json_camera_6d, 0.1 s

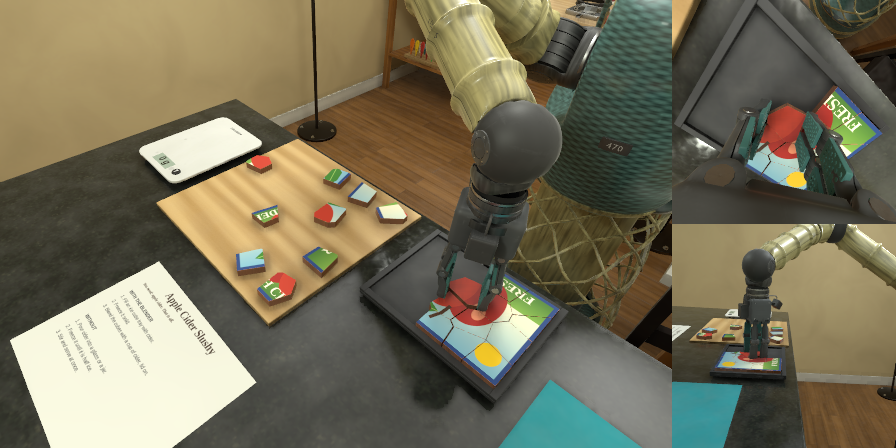R 186 85 590, -1 74 68, 92 28 -29, 44. Camera 505, 0 -73 -68
{"arm": {"position": [0.186, 0.085, 0.590], "rotation": [0.402, -0.616, 0.678, 0.916, 0.277, -0.291], "gripper": 0.044}}

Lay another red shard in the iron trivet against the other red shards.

{"arm": {"position": [0.188, 0.088, 0.588], "rotation": [0.401, -0.616, 0.678, 0.916, 0.277, -0.291], "gripper": 0.041}}
